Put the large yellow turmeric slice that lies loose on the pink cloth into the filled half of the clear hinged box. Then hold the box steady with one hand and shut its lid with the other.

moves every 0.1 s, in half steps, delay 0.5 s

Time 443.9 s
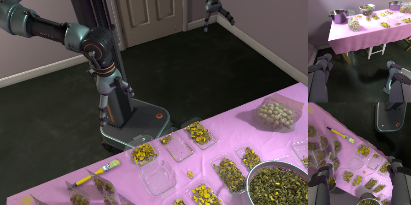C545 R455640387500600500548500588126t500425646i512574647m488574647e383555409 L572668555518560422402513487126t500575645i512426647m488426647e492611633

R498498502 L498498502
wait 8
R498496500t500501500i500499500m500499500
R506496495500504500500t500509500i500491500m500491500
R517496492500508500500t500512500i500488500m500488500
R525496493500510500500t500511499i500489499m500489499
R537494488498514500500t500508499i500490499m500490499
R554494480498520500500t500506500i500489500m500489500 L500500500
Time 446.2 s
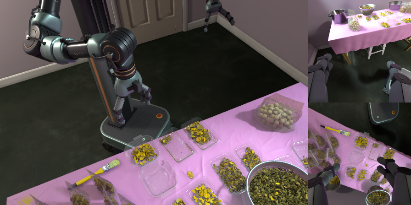C545 R473638380500600501566499575086t500445646i512548646m488548646e406597419 L572668555518560422402513487126t500575645i512426647m488426647e492611633

R577490468496530498500t500512489i500497500m500497500
R556492476496522498500t500510493
R533494484498514498500t500506498i500498499m500498499
R511496491t500503502i500493498m500493498
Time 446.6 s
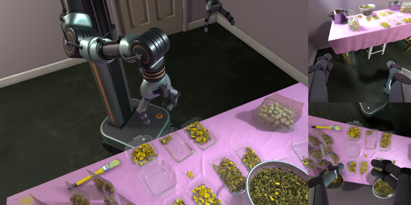C545 R493636372500600501582499557058t500455644i512530632m488530632e434598422 L572668555518560422402513487126t500575645i512426647m488426647e492611633

Rt500498499i500499500m500499500
Rt500503497i500499500m500499500
Rt500501498i500503501m500503501
hold
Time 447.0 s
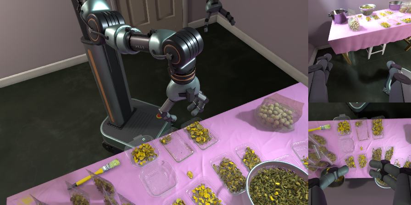C545 R509634366500600501592500539040t500470631i512527631m488527631e454587423 L572668555518560422402513487126t500575645i512426647m488426647e492611633

hold
hold
hold
R494496503
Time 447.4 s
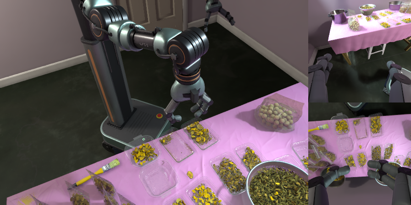C545 R511633365500600500593500537036t500472630i512524630m488524630e457585423 L572668555518560422402513487126t500575645i512426647m488426647e492611633

hold
hold
hold
R498500500 L498500502
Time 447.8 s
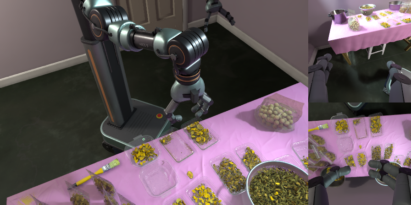C545 R511634365500600500593500537036t500473629i512526631m488526631e457585423 L572668555518560422402513487126t500575645i512426647m488426647e492611633

R498506500e506502499 L498506502e502510498
R498514502e506512499 L498514500e502518498
R498522502e504522502 L498522500e502528498
R498530502e504530500 L498530500e502536498
R498538502e504536500 L498538500e502542496
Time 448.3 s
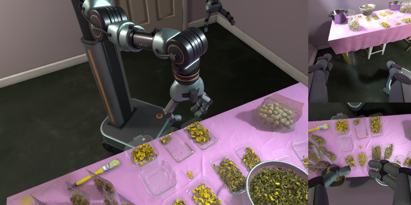C545 R511633365500600500593500536037t500473629i512526631m488526631e456585423 L572668555518560422402513487126t500575645i512426647m488426647e492611633

R498546502e504538502 L498546500e501546494
R498548500e504538502 L498548502e501546490
R496544500e504538502 L498544502e501544494
R496538502e502538500 L500538500e502542498
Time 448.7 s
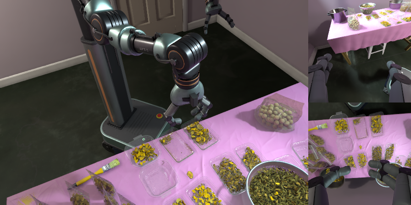C545 R511638365500600500593500537037t500473629i512526631m488526631e456588423 L572673555518560422402513487126t500575645i512426647m488426647e492614633

R496536502e504538500 L500536500e502542498
R498538502e504538500 L498538500e502542498
R498540500e504538500 L498540502e502542498
R498538500e504538500 L498538502e502542500
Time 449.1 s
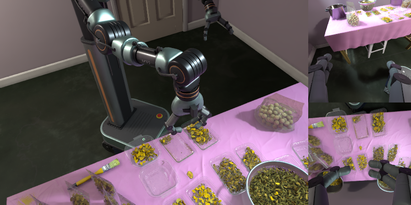C545 R511648365500600500593500537037t500473629i512526631m488526631e456597423 L572683555518560422402513487126t500575645i512426647m488426647e492623632

R498538500e504538500 L498540500e502544498
R498540502e504540500 L498540500e502544496
R496540502e502538502 L498538500e502542498
R496538502e502538500 L498538502e502542498
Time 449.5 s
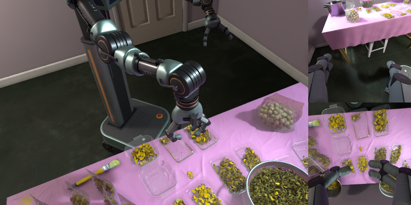C545 R511657365500600500593500537037t500473629i512526631m488526631e456606423 L572692555518560422402513487126t500575645i512426647m488426647e492632632

R498534500e504536500 L498536500e502540498
R498540502e504538500 L498540502e502544498
R498540502e504538500 L498538500e502544498
R498536502e504536500 L498536500e502540500
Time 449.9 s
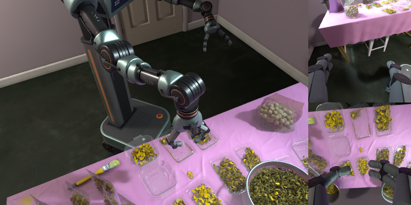C545 R511666365500600500593500537037t500473629i512526631m488526631e456615423 L572701555518560422402513487126t500575645i512426647m488426647e492642632

R498536500e504536500 L498538500e502542498
R498540500e504538500 L498540502e502544496
R498540502e502538500 L500540502e502542496
R496536502e502538500 L500536500e502542498
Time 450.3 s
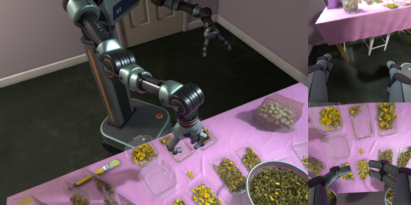C545 R511675365500600500593500537037t500473629i512526631m488526631e456624423 L572710555518560422402513487126t500575645i512426647m488426647e492650632

R498536502e502536500 L498536500e502540498
R498536500e504536500 L498538502e500540498
R498538502e504538500 L498538500e502542498
R498538500e504538500 L498538500e502542498
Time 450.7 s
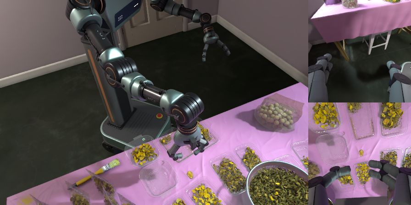C545 R511684365500600500593500537037t500473629i512526631m488526631e456633423 L572719555518560422402513487126t500575645i512426647m488426647e492659632

R498536500e502538500 L498536500e502540500
R498536500e502538500 L498536502e502542500
R498532502e502538500 L500532502e502540502
R496526502e502534500 L500526500e502536504
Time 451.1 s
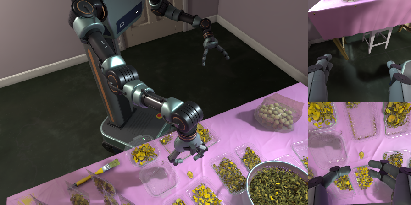C545 R511692365500600500593500537037t500473629i512526631m488526631e456641423 L572727555518560422402513487126t500575645i512426647m488426647e492668632

R496518502e502524500 L498520500e502526502
R498508500e504510500 L498510500e500514500
hold
R498500502
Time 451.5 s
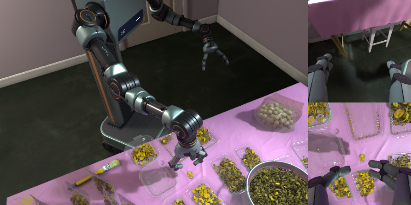C545 R511701365500600500593500537037t500473629i512526631m488526631e456650423 L572736555518560422402513487126t500575645i512426647m488426647e492677632

hold
hold
hold
R502510500500488500500
